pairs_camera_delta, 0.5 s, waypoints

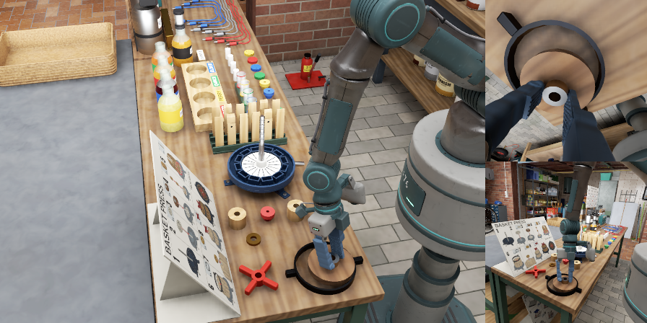R 236 233 1253, 23 85 48, 63 -50 59, 35. Camera 1034, -1 -76 -65

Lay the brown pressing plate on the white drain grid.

position x=-27 y=-113 z=-29 rotation rx=+0.2 ry=+6.3 rz=+5.6 grip=-14
